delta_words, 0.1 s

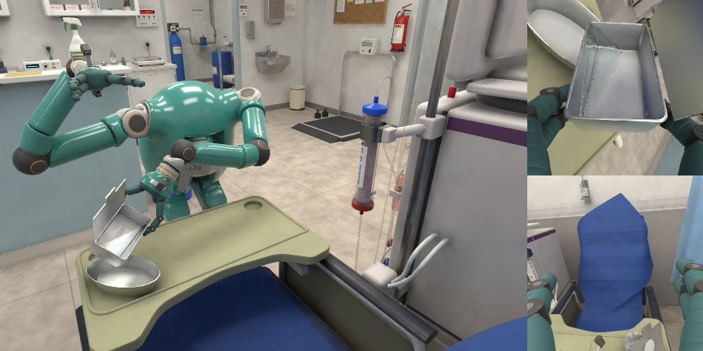R -367 140 807, 64 7 -77, -77 2 -64, 126, tips 0 -75 146, 12 74 147, -12 74 147. L -361 486 774, -54 62 -57, -76 -65 0, 79, tips 0 49 145, 12 -47 146, -12 -47 146. Camera 594, 0 42 91, 100 1 0

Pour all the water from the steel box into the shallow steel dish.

R right 0 L right 2 up 2 near 1 tipaway 2 tipleft 4 close 15t500452486i500543490m500543490
